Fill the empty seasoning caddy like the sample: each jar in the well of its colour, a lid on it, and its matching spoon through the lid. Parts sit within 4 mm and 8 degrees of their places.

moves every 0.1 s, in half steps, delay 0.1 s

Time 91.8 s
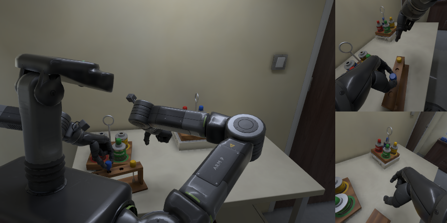C524 R491617450476592532579499561030t515516624i515578626m506544574r490540566l478539559e552573382 L452627426537590478449500414009t515470624i515437626m507456566r490460559l479461553e342580420

R465506467503462505500 L501464498e502476492
R467506470503462503500 L501462498t502481494m500499498r499499499l500499499e500476492
R469506470503462503500 L501462498e504484495
R469508470501462504500 L501464496e503488497
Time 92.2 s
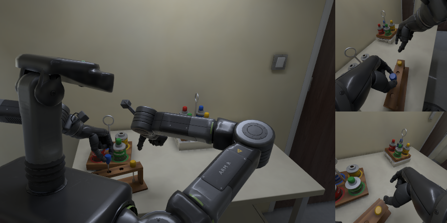C524 R484619444466590527561499579030t515516624i515578626m506544574r490540566l478539559e557576379 L452620427537591478449500414009t515470624i515437626m507455564r490459557l479459552e342576419

R469510470501462504500 L501464498r500499499l500499499
R469512470501464504500 L501462498
R472516473501468504500 L501460498
R479516480501476504500 L498458499
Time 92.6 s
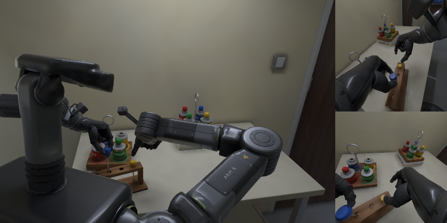C524 R477621438459589518539500592030t515516624i515578626m506544574r490540566l478539559e561579376 L452613427537591478449500414009t516470624i515437626m507455562r490458556l478458551e342574418

R487516486501484502500 L495456503500498500500
R492512492 L481456517500490500500
R497504497500496500500 L458460538500480500500
R499500498 L442464560500470500500
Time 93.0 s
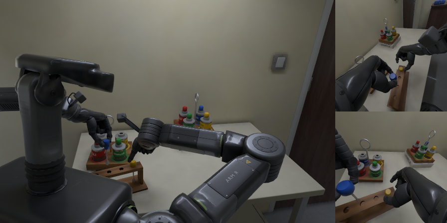C524 R474624435455588513528500596030t515516624i515578626m506544574r490540566l478539559e562583375 L450605428537591479451500413009t516470624i515437626m507455562r490458556l478458551e341572416

R501498498 L437470576500464500500
L443476584499460502500e482502483
L449482587499460502500e491498489
L457484586502460501500
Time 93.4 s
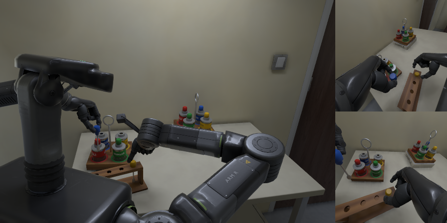C524 R474624435455589512527500596030t515516624i515578626m506544574r490540566l478539559e562583375 L439599442541590488472500404009t516470624i515437626m507455562r490458556l478458551e336574412

L465488588502460501500
L471492589502458501500
L478496594499458502500
L486502596500460500500e536482527
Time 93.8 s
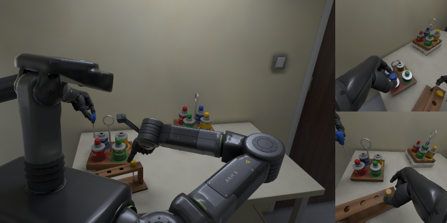C524 R474624435455589512527500596030t515516624i515578626m506544574r490540566l478539559e562583375 L431597461543590499499500400009t516470624i515437626m507455562r490458556l478458551e337573413

L493508598502460501500e541480530
L499520591502462501500e547484534
L506532581502466501500e548492536
L509538557502476501500
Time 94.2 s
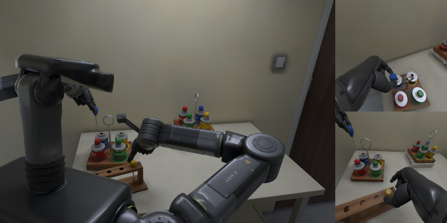C524 R474624435455589512527500596030t515516624i515578626m506544574r490540566l478539559e562583375 L429599481541591510526499403009t516470624i515437626m507455562r490458556l478458551e344570418

L508538531502486501500
L504524509
L502512499
hold
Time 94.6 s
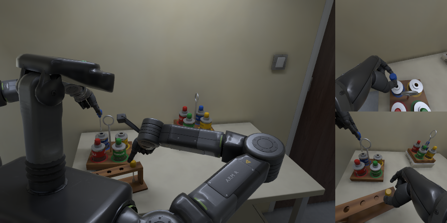C524 R474624435455589512527500596030t515516624i515578626m506544574r490540566l478539559e562583375 L430606489539591515537500407009t516470624i515437626m507455562r490458556l478458551e349571422

hold
hold
L501498498
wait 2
R501516498t500505500i500494500e502506501 L501504496
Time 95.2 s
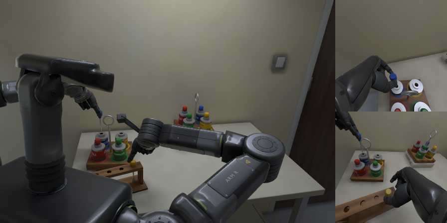C524 R474624435455589512527500596030t515516624i515578626m506544574r490540566l478539559e562583375 L430607489539591515537500407009t516470624i515437626m507455562r490458556l478458551e349571422

R501532498e501514502 L501514496501498498500
R501540498i500494500e501522504 L499526496
R500534500t500504500i500494500e501522504 L499534498
R501522498i500494500e501516502 L501546498
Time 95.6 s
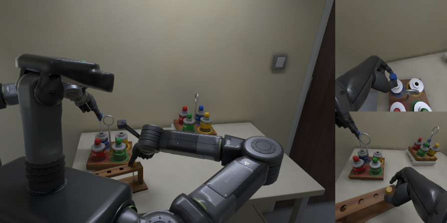C524 R474630435455589512527500596022t515521624i515571626m506544574r490540566l478539559e562585375 L429611489540590516537500407009t516470624i515437626m507455562r490458556l478458551e349572423

R501512498t500504500i500494500e502508501 L501556498
Rt500504500i500494500 L501562496t501481494i504521492r500499500
Rt500504500i500494500 L501558498
Rt500504500i500493500 L501550498
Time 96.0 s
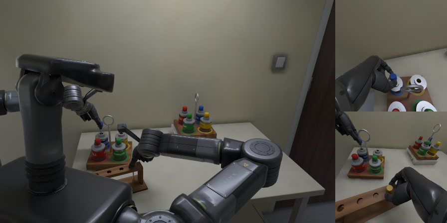C524 R474633435455588513527500596014t515525624i515564626m506544574r490540566l478539559e562587376 L429622489540590516537500407009t516470624i516437626m507455562r490457556l478458551e348576423

Rt500504500 L500536500
Rt500507498i501492497 L501522498
Rt501514496i503485494m500500497r500500497l501500498 L501512498e502500501
Rt502521493i504480491
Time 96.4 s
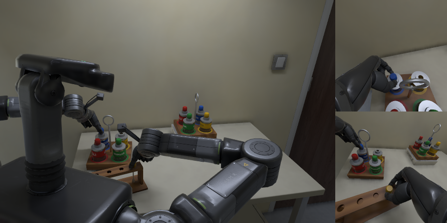C524 R474633435455589512527500596011t515526624i515561626m506544574r490540566l478539559e562587376 L429629489540590516537500407009t515470624i516438626m507455562r490457556l478458551e348580424

Ri503481493m500500497r500500497l501500497
Rt502521494i503481493m500500497r500500497
Rm500500497l500500498
Rm500500497r500500497l500500498
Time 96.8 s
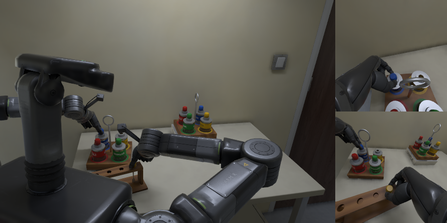C524 R474633435455589512527500596010t515528624i517560626m507544570r490540562l479539556e562587376 L429630489540590516537500407009t515470624i516438626m507455562r490457556l478458551e348579424

R501488496 Lt501490498i501511497
R501474496i501480492m500500497r500501497l500501498 Lt500499500i500501500
R501456498 Lt500501500i500499500
R501442498t503520494m500500497r500501498l500501498 Lt500501500i500498500
